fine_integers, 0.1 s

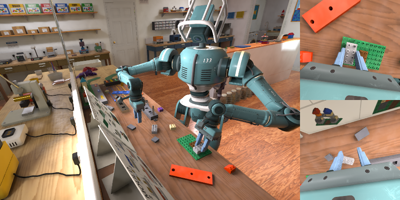R 429 -210 97, 1 -1 -100, -49 -87 0, 44. L 404 147 39, 27 -17 -95, -49 -87 1, 30. Base. Camera 983 290 583, -72 -53 -45, -57 82 -6
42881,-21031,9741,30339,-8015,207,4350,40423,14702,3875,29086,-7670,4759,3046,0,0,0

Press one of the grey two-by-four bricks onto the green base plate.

42876,-21035,9741,30339,-8016,207,4350,40392,14694,3370,29081,-7667,4755,0,-4,16,1
